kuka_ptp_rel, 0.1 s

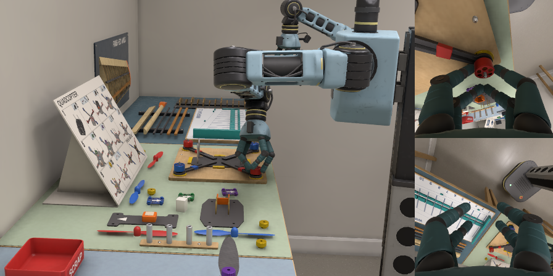R joints 118 98 -92 121 -80 114 70, 326 -424 254, 0 0 -100, -70 71 0, 42, tips 19 -29 131, 19 29 131, -19 29 131, -19 -29 131. L joints 91 22 -111 116 -91 96 -95, 318 119 44, -9 43 -90, -98 12 16, 26, tips 18 21 131, 19 -21 131, -19 -6 126, -19 6 126. Torso joints 724. Base. Camera 9 1534 509, 29 -92 -26, -95 -31 2

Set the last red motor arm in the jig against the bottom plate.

L: PTP_REL {A1 0.05, A2 0.09, A3 0.03, A4 0.09, A5 0.04, A6 0.03, A7 -0.02}
L: GRIP(11.7)
L: SET_thumb({thumb_x 0.0, thumb_y 10.6, thumb_z 3.6})
L: SET_index({index_x 0.0, index_y -22.1, index_z 11.3})
L: SET_middle({middle_x 0.0, middle_y -6.5, middle_z 3.9})
L: SET_ring({ring_x 0.0, ring_y 7.5, ring_z 3.8})
